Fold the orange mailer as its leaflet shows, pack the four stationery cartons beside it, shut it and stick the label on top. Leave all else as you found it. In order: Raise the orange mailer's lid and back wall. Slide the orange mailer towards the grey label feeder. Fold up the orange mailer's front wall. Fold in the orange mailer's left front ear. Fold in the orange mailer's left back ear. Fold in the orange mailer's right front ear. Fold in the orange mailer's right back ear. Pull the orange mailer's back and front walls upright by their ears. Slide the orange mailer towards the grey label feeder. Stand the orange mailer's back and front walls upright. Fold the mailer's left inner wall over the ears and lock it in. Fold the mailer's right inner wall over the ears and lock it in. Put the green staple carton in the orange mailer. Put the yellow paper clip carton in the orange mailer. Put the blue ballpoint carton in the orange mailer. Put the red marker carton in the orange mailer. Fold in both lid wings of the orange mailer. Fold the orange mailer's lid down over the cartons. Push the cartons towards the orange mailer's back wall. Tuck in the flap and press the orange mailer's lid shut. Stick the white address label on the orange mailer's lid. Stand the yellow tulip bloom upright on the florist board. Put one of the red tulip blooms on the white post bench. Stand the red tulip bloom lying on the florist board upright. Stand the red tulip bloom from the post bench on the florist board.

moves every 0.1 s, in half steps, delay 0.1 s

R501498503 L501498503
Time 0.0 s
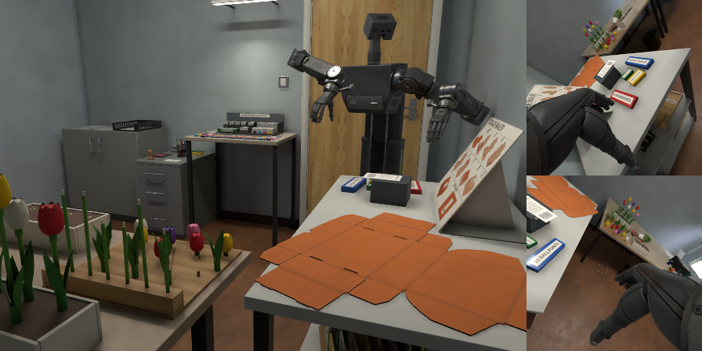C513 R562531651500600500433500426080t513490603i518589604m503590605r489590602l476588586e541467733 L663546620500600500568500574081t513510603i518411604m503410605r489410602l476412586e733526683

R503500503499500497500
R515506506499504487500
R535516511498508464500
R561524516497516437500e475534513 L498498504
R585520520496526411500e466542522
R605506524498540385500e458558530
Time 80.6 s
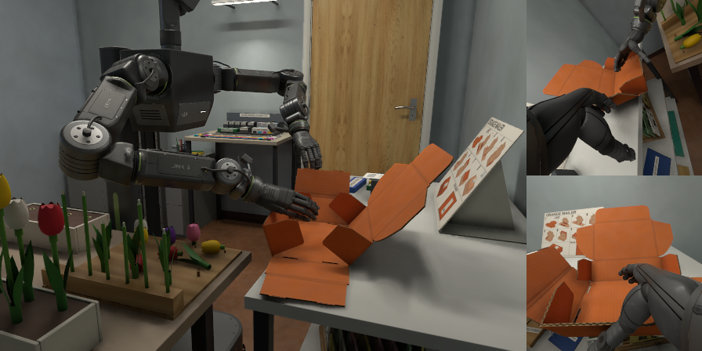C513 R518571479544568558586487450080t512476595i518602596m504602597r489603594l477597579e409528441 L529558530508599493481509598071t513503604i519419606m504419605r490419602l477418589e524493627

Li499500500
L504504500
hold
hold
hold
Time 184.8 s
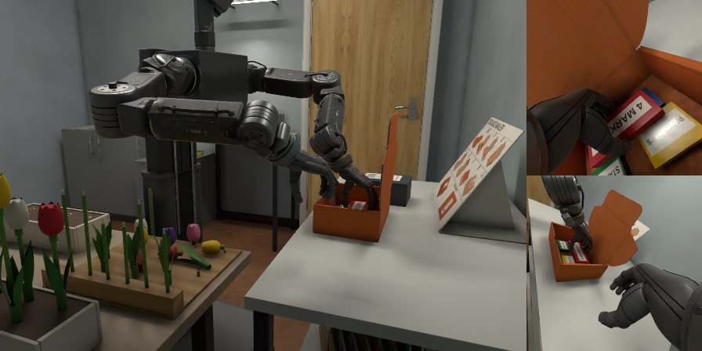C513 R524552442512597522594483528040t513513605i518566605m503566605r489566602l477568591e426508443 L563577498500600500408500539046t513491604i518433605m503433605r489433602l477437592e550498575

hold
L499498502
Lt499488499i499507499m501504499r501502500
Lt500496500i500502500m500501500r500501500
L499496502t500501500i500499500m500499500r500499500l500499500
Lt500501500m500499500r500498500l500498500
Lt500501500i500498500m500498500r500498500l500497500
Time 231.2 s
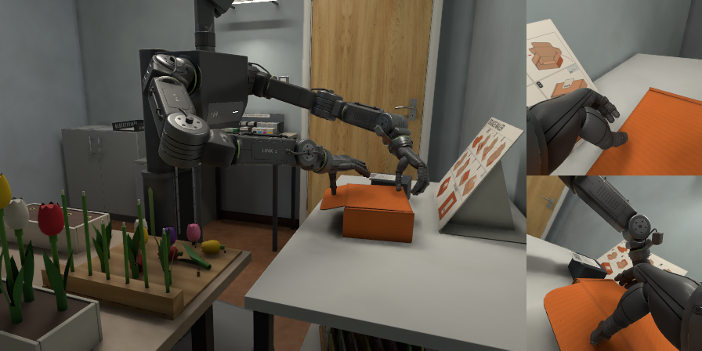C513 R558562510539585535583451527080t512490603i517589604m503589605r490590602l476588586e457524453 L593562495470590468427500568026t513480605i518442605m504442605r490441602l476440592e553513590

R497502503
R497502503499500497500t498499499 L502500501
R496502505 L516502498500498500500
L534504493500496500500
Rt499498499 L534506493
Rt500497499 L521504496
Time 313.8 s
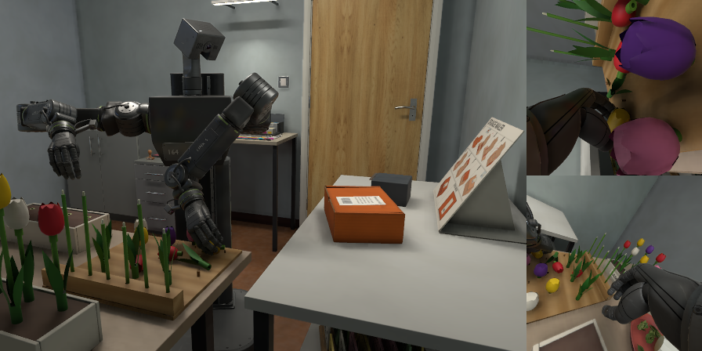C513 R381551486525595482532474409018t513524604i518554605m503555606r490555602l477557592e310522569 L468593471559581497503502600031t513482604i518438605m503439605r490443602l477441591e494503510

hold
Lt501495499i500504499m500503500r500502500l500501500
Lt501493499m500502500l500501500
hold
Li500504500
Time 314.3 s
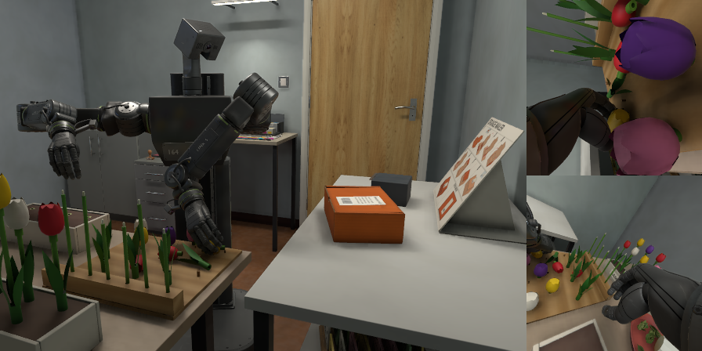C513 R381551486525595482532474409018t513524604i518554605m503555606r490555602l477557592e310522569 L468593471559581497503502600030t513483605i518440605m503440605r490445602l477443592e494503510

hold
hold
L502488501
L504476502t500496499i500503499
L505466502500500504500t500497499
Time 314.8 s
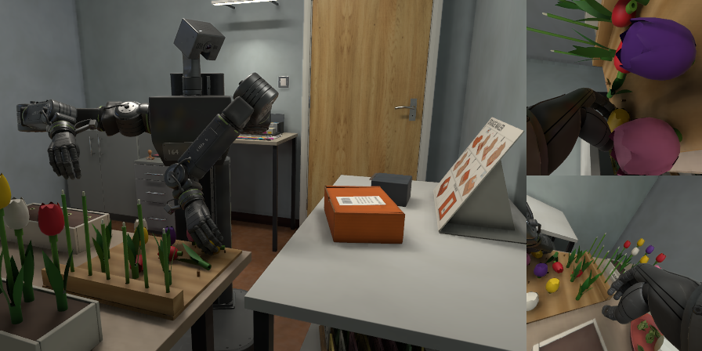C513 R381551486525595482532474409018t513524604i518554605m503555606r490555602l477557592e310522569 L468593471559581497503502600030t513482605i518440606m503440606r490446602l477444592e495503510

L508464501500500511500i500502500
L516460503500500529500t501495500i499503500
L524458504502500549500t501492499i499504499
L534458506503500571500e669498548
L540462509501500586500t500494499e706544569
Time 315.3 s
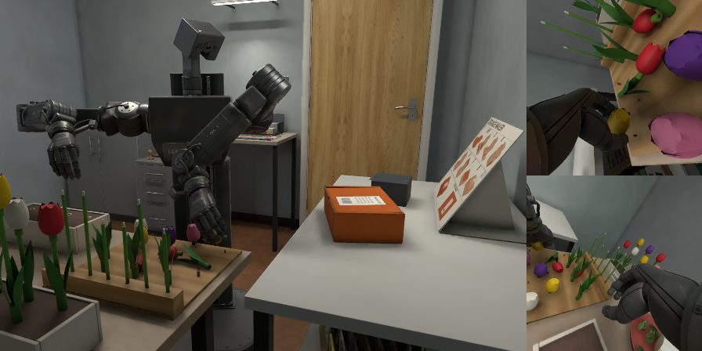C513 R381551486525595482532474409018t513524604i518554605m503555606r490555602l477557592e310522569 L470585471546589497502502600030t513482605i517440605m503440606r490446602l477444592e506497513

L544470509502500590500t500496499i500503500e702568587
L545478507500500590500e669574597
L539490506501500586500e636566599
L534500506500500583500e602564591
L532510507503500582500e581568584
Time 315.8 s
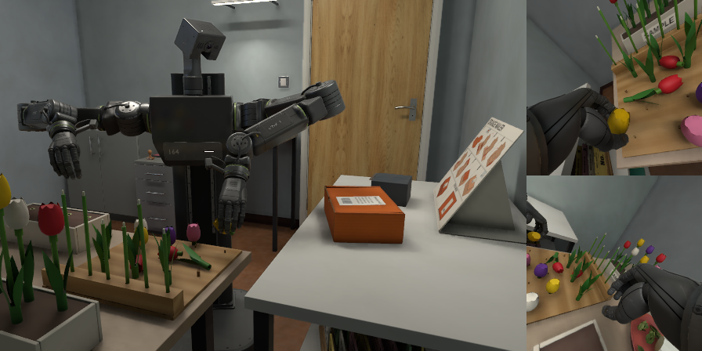C513 R382550486525595482532474409018t513524604i518554605m503555606r490555602l477557592e310522569 L475580472489599499502501600030t513482604i517439606m503440606r490446602l477444592e545508531

L534516508502500584500e565562577
L532520507502500580500
L530522507501498572500
L523524503501498557500
L516522503501498542500
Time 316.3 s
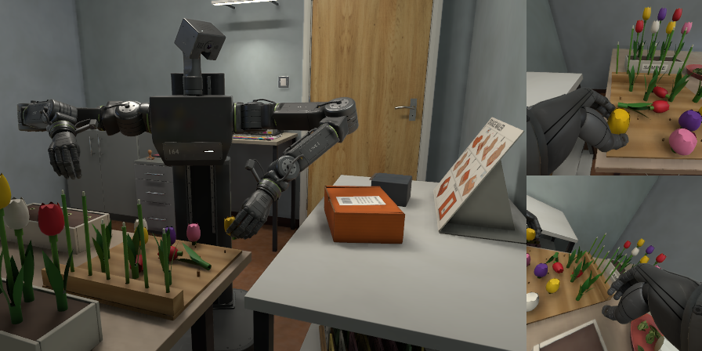C513 R382550486525595482532474409018t513524604i518554605m503555606r490555602l477557592e310522569 L480582474429571501502500600030t513483604i517439606m503440606r490446602l477444592e558520546

L507522503500500524500
L503522503
L501524503
L499524502
L499516502
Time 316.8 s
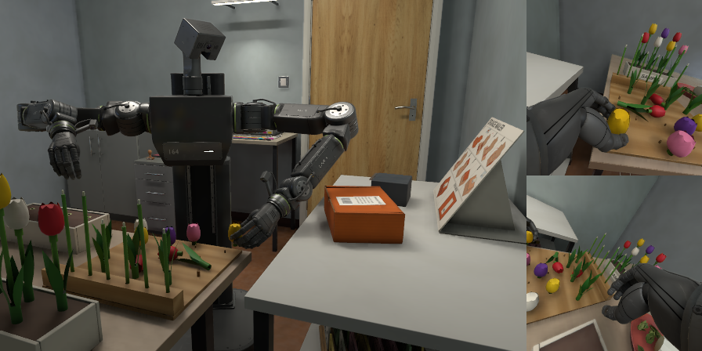C513 R382550486525595482532474409018t513524604i518554605m503555606r490555602l477557592e310522569 L482586474417556501501500600030t513483604i517439606m503440606r490446602l477444592e558524546

hold
hold
hold
L499504502
L497508503
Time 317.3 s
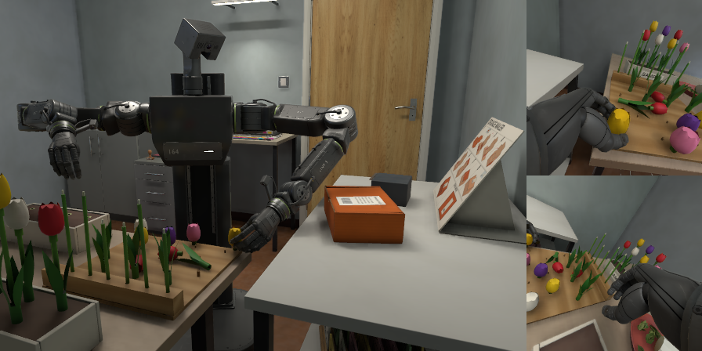C513 R382550486525595482532474409018t513524604i518554605m503555606r490555602l477557592e310522569 L482589474417556501501500600030t513483604i517439606m503440606r490446602l477444592e558525546

L497508503499500497500
L497508503
L498508504
hold
L499504502
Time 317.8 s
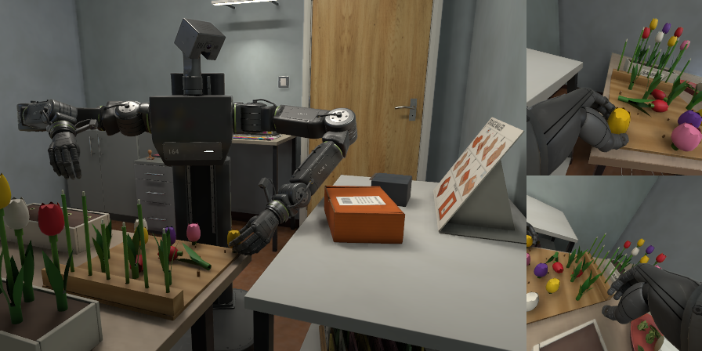C513 R382550486525595482532474409018t513524604i518554605m503555606r490555602l477557592e310522569 L481591474418557501501501600030t514482604i517439606m503440605r490446602l477444592e558528546

Lt499495499i500504499
Lt498494499
hold
Lt498493499i500505499m501502499
hold
hold
L499498502
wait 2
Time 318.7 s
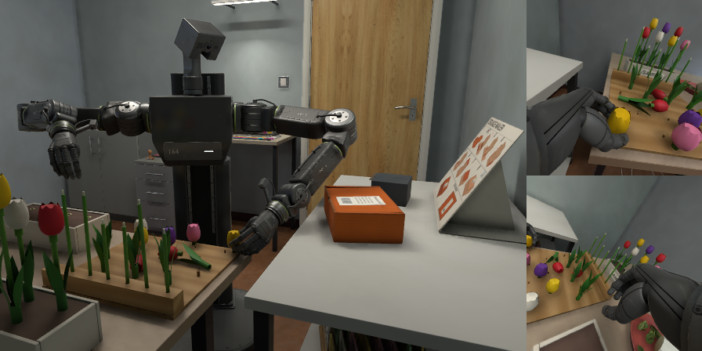C513 R382550486525595482532474409018t513524604i518554605m503555606r490555602l477557592e310522569 L481591474418557501501500600029t513482604i518440605m504441605r490446602l477444592e558528546

hold
hold
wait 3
Lt500495500i499503500
Lt500498500i500501500m500501500
Lt500501500i500499500m500499500r500499500l500499500
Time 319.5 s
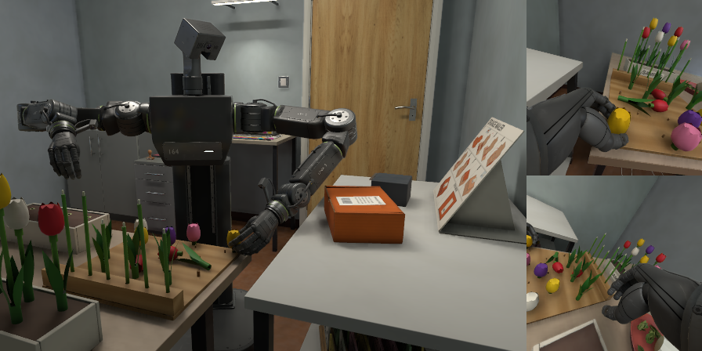C513 R382550486525595482532474409018t513524604i518554605m503555606r490555602l477557592e310522569 L481591474418557501501500600030t513482605i518440605m504440605r490446602l477444592e558528546

Lt500501500i500499500m500498500r500498500l500498500
Lt500502500i500498500m500498500r500497500l500497500
Lt500503500i500497500m500497500r500497500l500497500
Lt500506500i500494500m500494500r500492500l500492500
Li500494500m500494500r500489500l500488500
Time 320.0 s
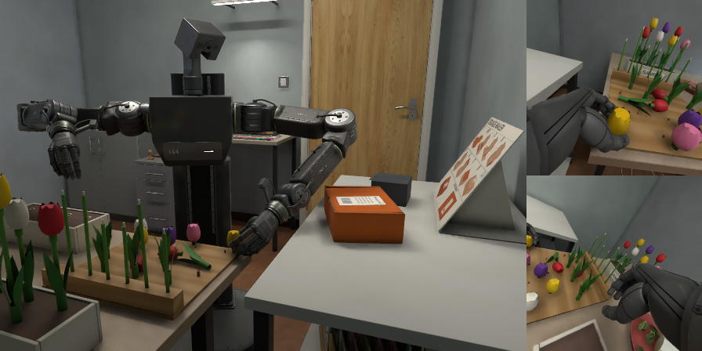C513 R382550486525595482532474409018t513524604i518554605m503555606r490555602l477557592e310522569 L481591474418557501501500600035t513485605i518437605m504438605r490443602l477441592e558528546

Lr500490500
Ll501495500
hold
Li499500500
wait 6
L501494503
L504488502
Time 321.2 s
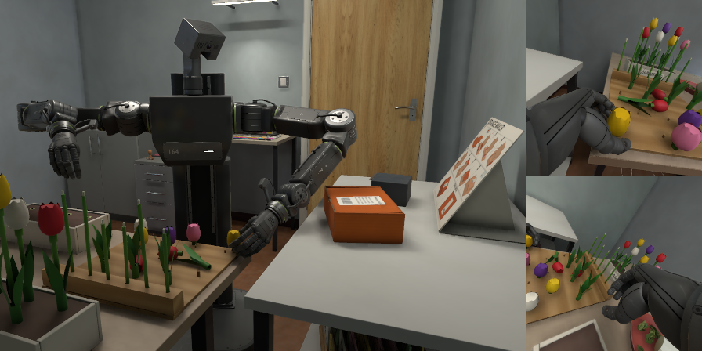C513 R382550486525595482532474409018t513524604i518554605m503555606r490555602l477557592e310522569 L481591474418557501501500600046t513490605i517431605m504432605r490431602l477429592e558528546

L504478502
L504468502
L504456502498502495500
L504448502495504487500
L501442498488506468500
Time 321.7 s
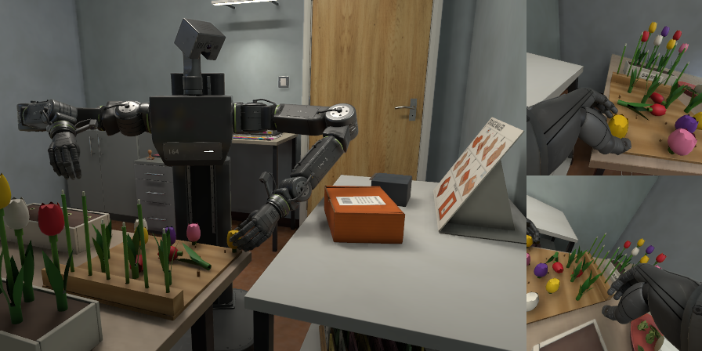C513 R382550486525595482532474409018t513524604i518554605m503555606r490555602l477557592e310522569 L482587474418557501501501600046t513490605i517431605m504432605r490431602l477429592e559523546

L492440492482506451500
L471444483476508435500
L446450474472512424500e462464446
L427460461470516419500e433448414
L422470455467520416500e408432401
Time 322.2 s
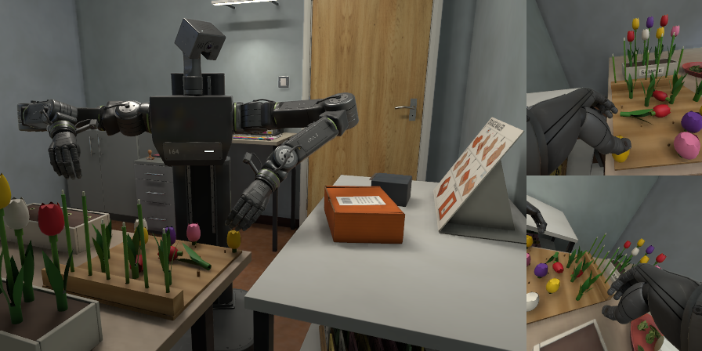C513 R382550486525595482532474409018t513524604i518554605m503555606r490555602l477557592e310522569 L479575471445584495510512599046t513490605i517431605m504432605r490431602l477429592e557515544

L437484450467530411500e393430405
L456498450469538407500e396446419
L475512452473544407500e405474432
L484522456480544411500e412488442
L489532465487536431500e433510453
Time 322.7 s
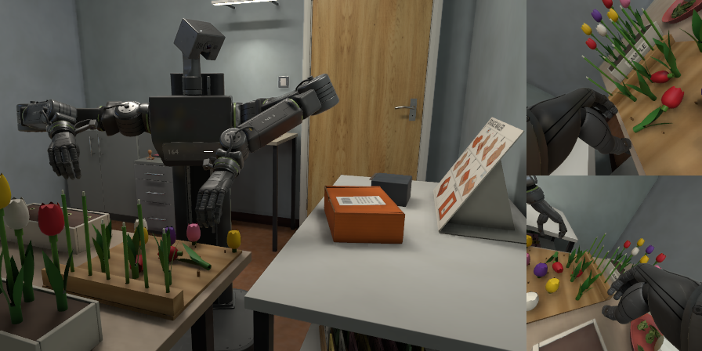C513 R381551486525595482532474409018t513524604i518554605m503555606r490555602l477557592e310522569 L468573460506597478544517588046t513490605i517431605m504432605r490431602l477429592e536502525

L490538474492526453500e454526465
L489550486495514476500
L487556494
L489542500
Lt499500500
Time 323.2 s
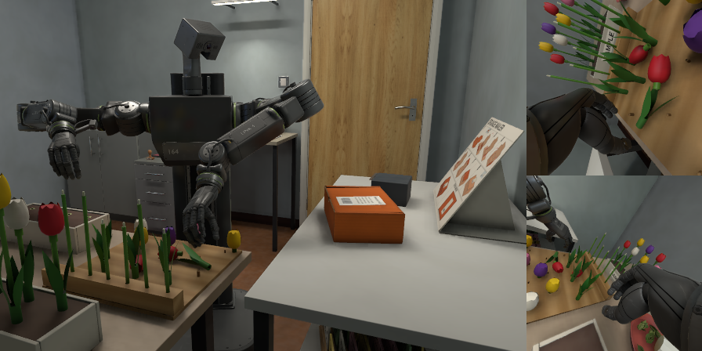C513 R382551486525595482532474409018t513524604i518554605m503555606r490555602l477557592e310522569 L466582453534588468563503577046t513490605i517431605m504432605r490431602l477429592e525507517

L499506502
hold
hold
L497508503498500499500t500497500i500503500m499503500r500503500l500502500
L493520506499500497500t500495500i500508500m499505500r500505500l500508500
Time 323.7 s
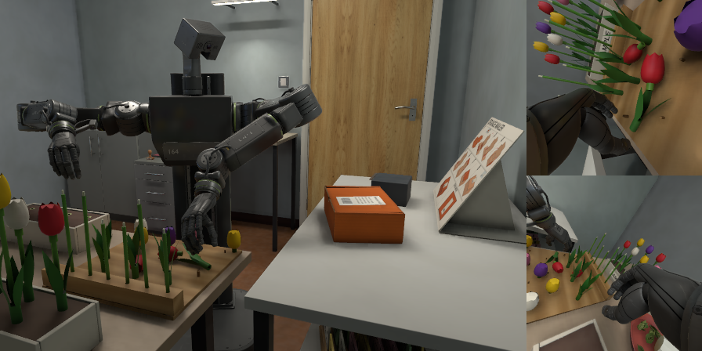C513 R382551486525595482532474409018t513524604i518554605m503555606r490555602l477557592e310522569 L465585453534588468563503577046t512490605i517431605m504432605r490431602l477429592e524510516

L490530507498500495500i500505500m500505500r500505500l500506500
L491534505t500495500i500505500m500505500r500505500l500504500
L494534504498500495500t500496500i500504500m500505500r500505500l500504500
L496530505t500496500r500504500
L498524504497500497500t500499500i500501500m500501500
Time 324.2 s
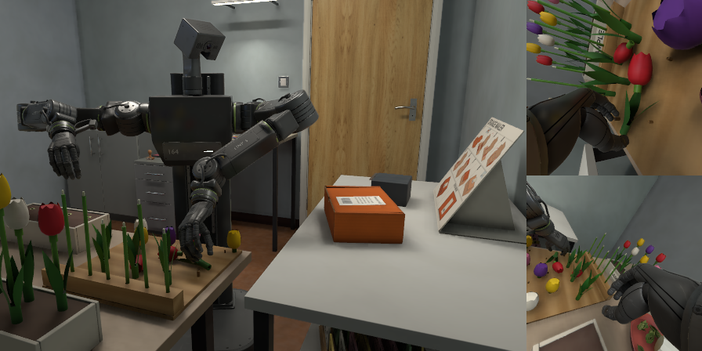C513 R381551486525595482532474409018t513524604i518554605m503555606r490555602l477557592e310522569 L464591454537587467563502577032t512484605i517439606m503439605r490438602l477437592e522514514

L501518503t500494499i500504499m500501500
L501512503t500498500i500501500
L501506503t500497500i500502500
Lt500501500i500499500
Li501498500
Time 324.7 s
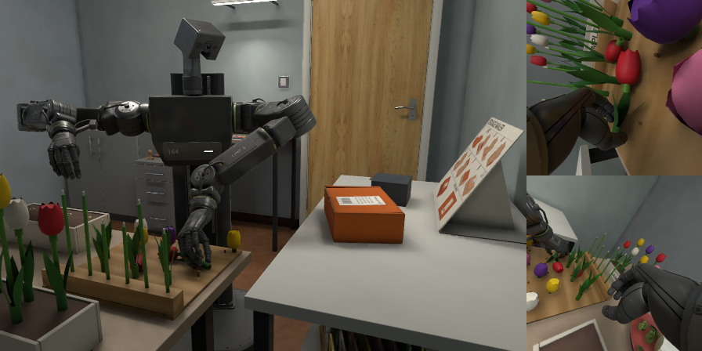C513 R382550486525595482532474409018t513524604i518554605m503555606r490555602l477557592e310522569 L463595454538586466563502577025t513479604i517443605m503441605r490440602l477439592e520517513

hold
hold
L501502503501500498500i501498501
hold
Li501497501
hold
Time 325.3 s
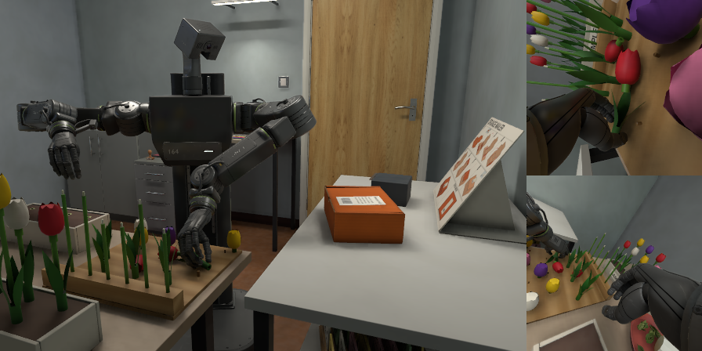C513 R382550486525595482532474409018t513524604i518554605m503555606r490555602l477557592e310522569 L463595454539585466563502577026t512480604i517442605m503441605r490440602l477439592e520517513

Li502497501
hold
hold
L501502503t500498500i501501500m500503500r500503500l500502500e496496498
L502500501t500492500i500505500m500505500r500505500l500505500e498496499
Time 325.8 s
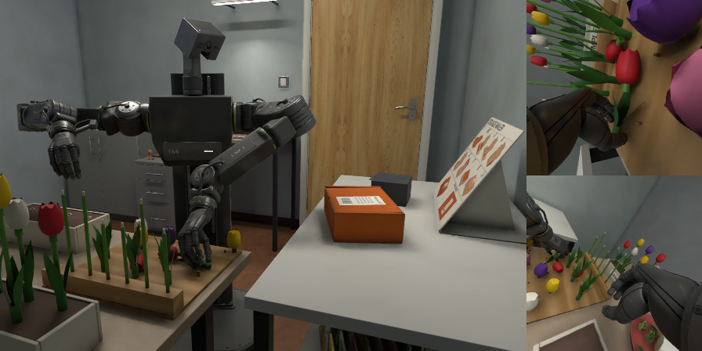C513 R382550486525595482532474409018t513524604i518554605m503555606r490555602l477557592e310522569 L463594454539585466563502577026t512480604i518442605m503442605r490441602l477439592e520517513

Lt500490500m500505500r500505500e496496498
Lt500496500i500505500m500505500r500505500l500505500
Lt500497500i500506500m500505500r500505500l500505500
Lt500498499i500504499m500501500r500504500
Lt501493498i500506498m500501499r500505500l500505500
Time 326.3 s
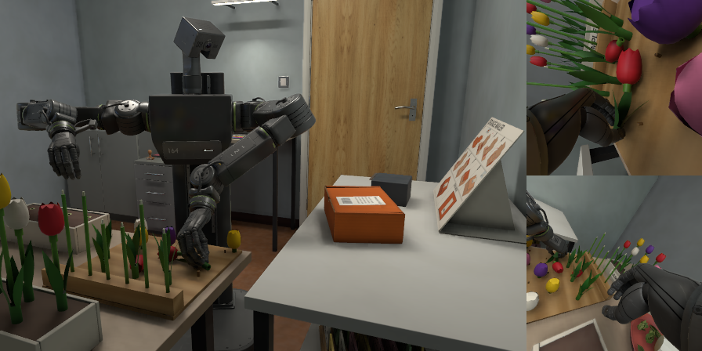C513 R381551486525595482532474409018t513524604i518554605m503555606r490555602l477557592e310521569 L463594454539585466563502577013t512473604i517446606m503449605r490448602l477447592e520516513

hold
Lt501493498m500501499r500503500l500503500
hold
hold
L503498503
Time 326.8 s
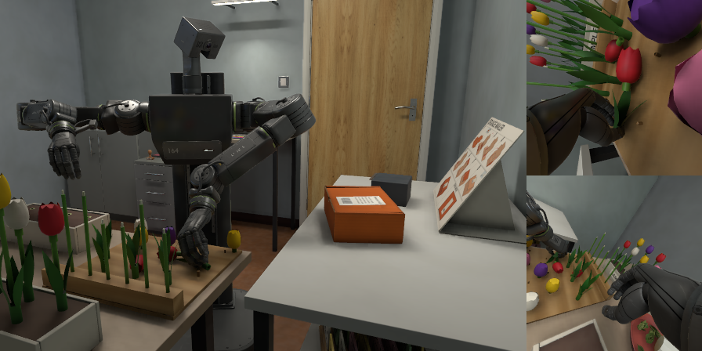C513 R382551486525595482532474409018t513524604i518554605m503555606r490555602l477557592e310521569 L463594454539585466563502577011t513471604i518447605m503449604r490453602l477451592e520516513

L504496502
L509496495
L515494491t500497499i500504499m500501500
L519494487
L522494486
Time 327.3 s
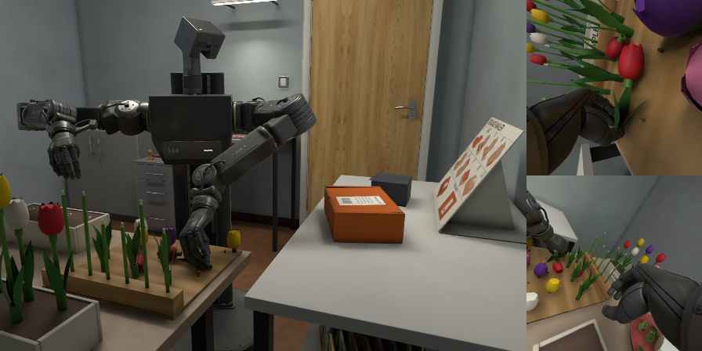C513 R382551486525595482532474409018t513524604i518554605m503555606r490555602l477557592e310521569 L465594453539586466563502577011t513471604i518447605m503449604r490453602l477452592e521516513

L519488487
L517480490501500503500
L514468493506498511500
L511460496514496522500
L509458495521496531500e525472518
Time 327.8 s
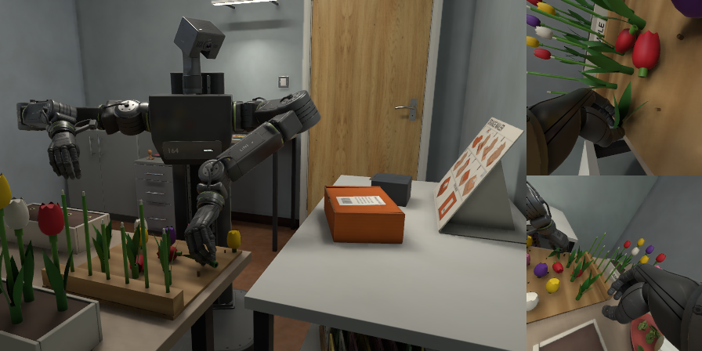C513 R382551486525595482532474409018t513524604i518554605m503555606r490555602l477557592e310521569 L468591450537587467563502578011t512472604i518447605m503449605r490453602l477452592e523514514

L509464495526494540500e526470520
L511470496530494546500e531486520
L511474494534492552500e536512518
L512478492534492557500e540534518
L512484492535492559500
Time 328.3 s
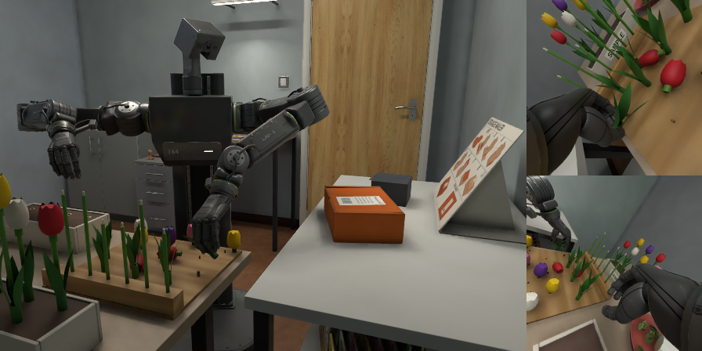C513 R381550486525595482532474409018t513524604i518554605m503555606r490555602l477557592e310522569 L469584450507599491558504581011t512472604i518448605m503449605r490453602l477452592e530510519

L512488492535492559500
L513494490536492557500t501496499
L514502489539492561500t501495499
L514508484542490564500t501494499
L513514481541490566500t501495499
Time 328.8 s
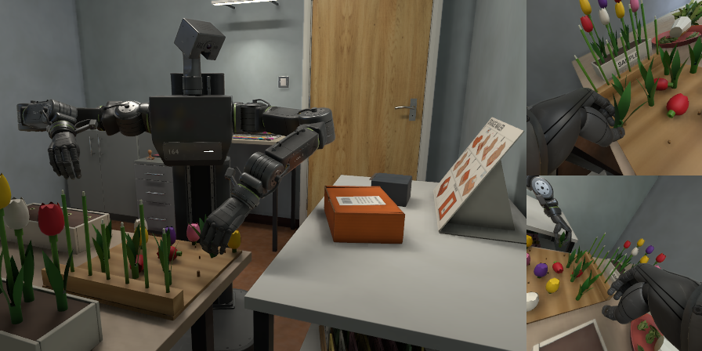C513 R382550486525595482532474409018t513524604i518554605m503555606r490555602l477557592e310522569 L470582448463591517550504586011t512472604i518447605m503449605r490453602l477452592e537525522

L511516481538492563500t501495499
L506518485531494553500t501494498i499505499
L504518491522494538500t501495499i499504499
L502524496513496521500t501496499r500501500
L502526501t501497499e478534499
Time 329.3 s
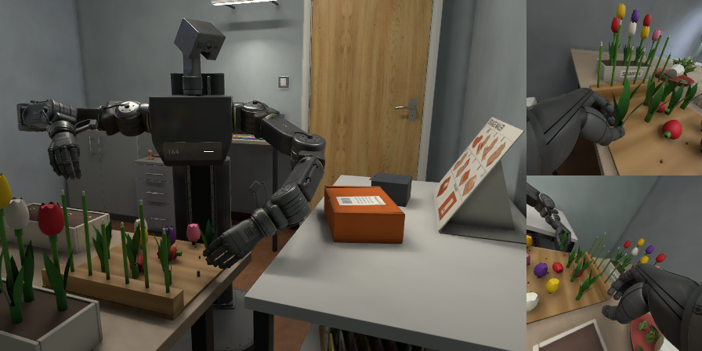C513 R382551486525595482532474409018t513524604i518554605m503555606r490555602l477557592e310522569 L471585444430563534544501590010t513471604i517447605m503449605r490453602l477452592e531543520

L501520503i500503499
L501510503
Lt500496499
hold
hold
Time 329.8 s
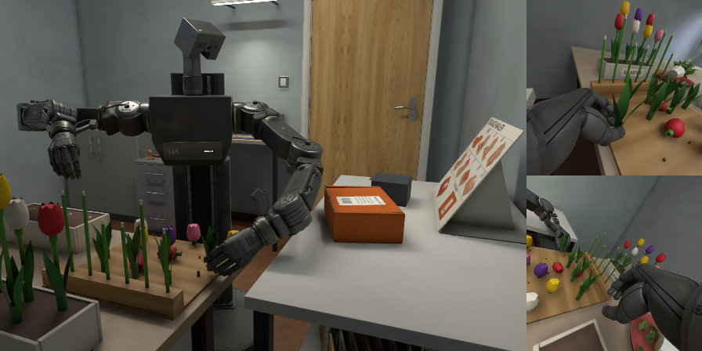C513 R382551486525595482532474409018t513524604i518554605m503555606r490555602l477557592e310522569 L471588444429561534544501590011t513472604i517447605m503449605r490454602l477452592e528547521

L501504503
L501508503
L501510503
L499510502
L499508502
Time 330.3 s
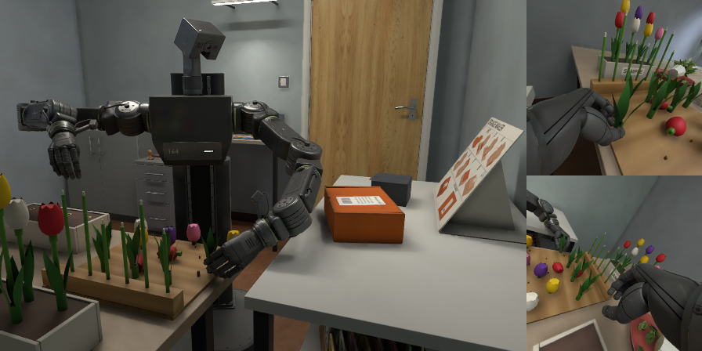C513 R382551486525595482532474409018t513524604i518554605m503555606r490555602l477557592e310522569 L471589444429561534544501590011t512472604i517447605m503449605r490454602l477452592e528548521

L501506503
hold
L501502503
hold
hold
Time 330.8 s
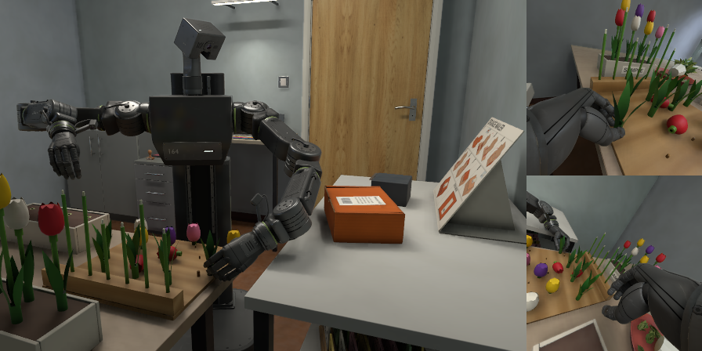C513 R382550486525595482532474409018t513524604i518554605m503555606r490555602l477557592e310522569 L471591444429561534544501590011t513472604i517447605m503449605r490454602l477452592e527548520

hold
Lt500498500i500502500
Lt500501500i499500500
Li500499500m500499500r500499500l500499500
Lt500502500i500498500m500498500r500498500l500498500
Lt500502500i500497500m500497500r500497500l500497500
Lt500504500i500496500m500496500r500495500l500495500
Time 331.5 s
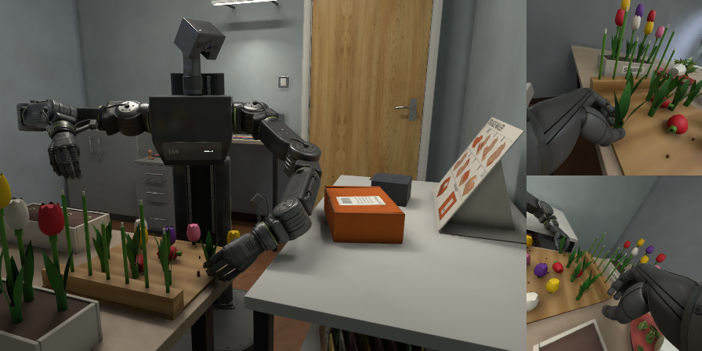C513 R382551486525595482532474409018t513524604i518554605m503555606r490555602l477557592e310522569 L471591444429561534544501590013t513473604i517446605m503449604r490453602l477451592e527548520

Lt500509500i500493500m500491501r500487500l500490500
hold
Lr500490500l500491500
Lr500496500
hold
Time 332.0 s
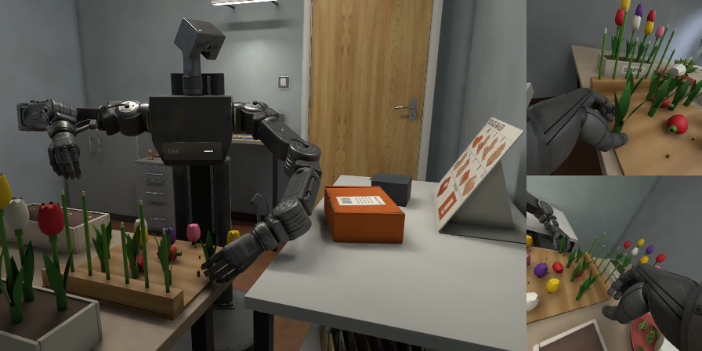C513 R382551486525595482532474409018t513524604i518554605m503555606r490555602l477557592e310522569 L471591444429561534544501590030t512482604i517439606m503439605r490440602l477440592e527549520

hold
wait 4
L507494499498500499500
L515490496494500493500
L526482490487498485500
L537474486482498477500
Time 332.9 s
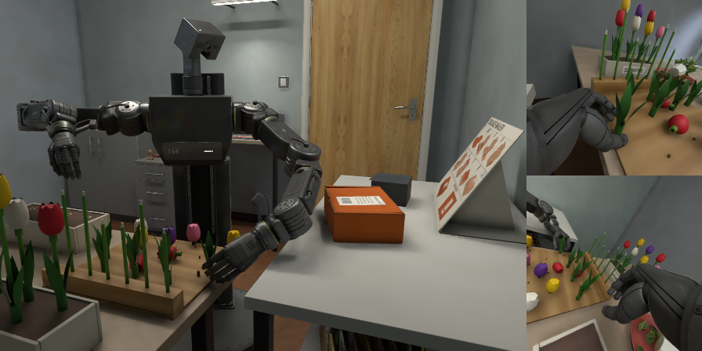C513 R382551486525595482532474409018t513524604i518554605m503555606r490555602l477557592e310522569 L472591444430563534544501590031t512483604i517438606m503439605r490438602l477437592e527548520

L548462484473496466500
L563450486466492452500
L560440502462486442500e577408534
L547434532465478436500
L517442565470470443500
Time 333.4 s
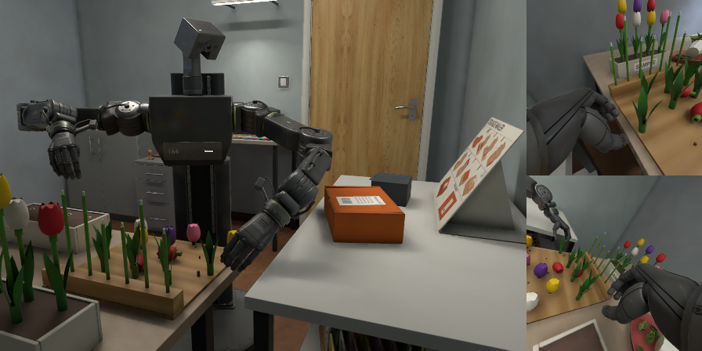C513 R382551486525595482532474409018t513524604i518554605m503555606r490555602l477557592e310522569 L484583440450585515541507591031t512483604i517438606m503439605r490438602l477437592e538537524

L485460594477466457500
L455478607481466474500
L433494608481468487500
L418506597478470499500
L405520581475476511500
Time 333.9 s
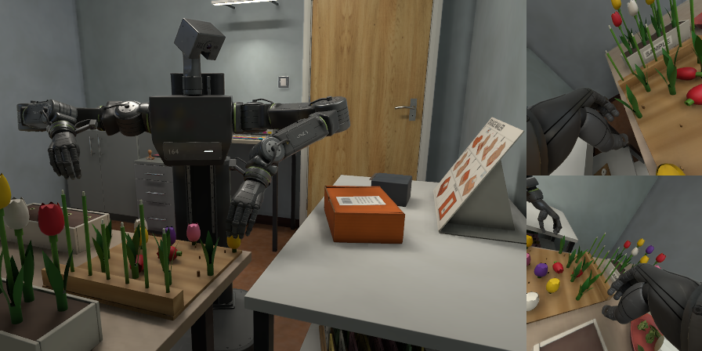C513 R382550486525595482532474409018t513524604i518554605m503555606r490555602l477557592e310522569 L483576455478597492523513596031t512483604i517438606m503439605r490438602l477437592e550518534

L400528559472486523500
L402538529470496533500e471586476
L416544507473502536500e471588483
L439546489481506533500
L460540482490506528500
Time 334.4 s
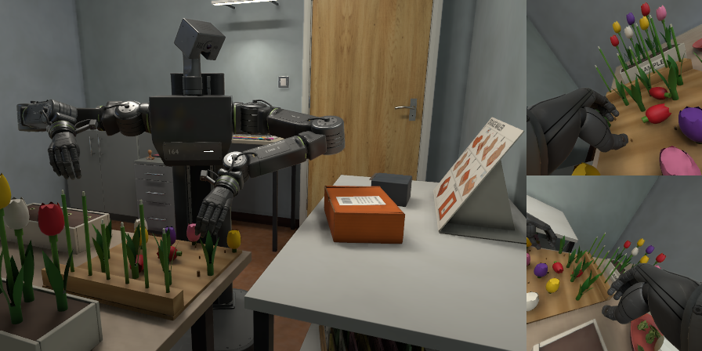C513 R382551486525595482532474409018t513524604i518554605m503555606r490555602l477557592e310522569 L460582468466589469507535593031t512483604i517438606m503439605r490438602l477437592e546533530

L478534480495504522500
L489524484497502516500
L495514491
hold
hold
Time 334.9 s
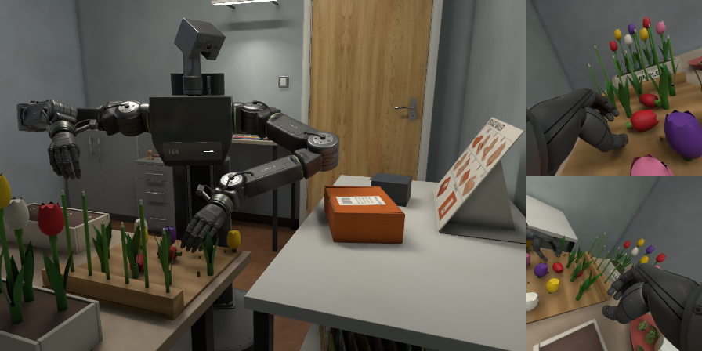C513 R382551486525595482532474409018t513524604i518554605m503555606r490555602l477557592e310522569 L454589464452581466504540592031t512483604i517438606m503439605r490438602l477437592e543544530

hold
L498504499t500498500i501503500m500502500r500502500l500501500
L493508497t500495500i501506500m500505500r500505500l500504500
L489512495m500505500r500505500
L486514496t500498500i500502500m500501500r500504500l500504500
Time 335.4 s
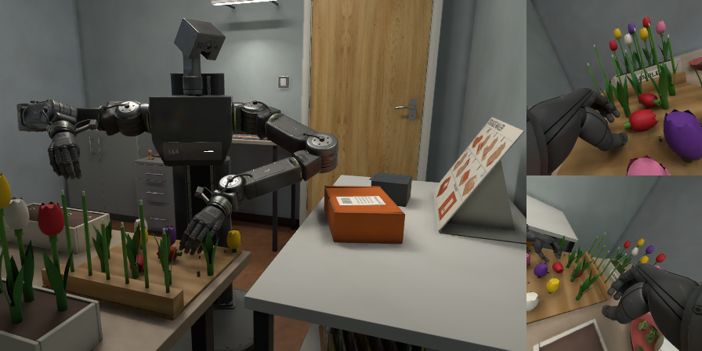C513 R382551486525595482532474409018t513524604i518554605m503555606r490555602l477557592e310522569 L453590463451581466503540591025t512480604i518442606m503442605r490441602l477439592e542544530

L486514496t501493499i499504499m500502499
L488510497t500501500i500501500m500501500
L493508497t500497499i500503499m500502499
Lt500502500i500499500m500501500
L498502499
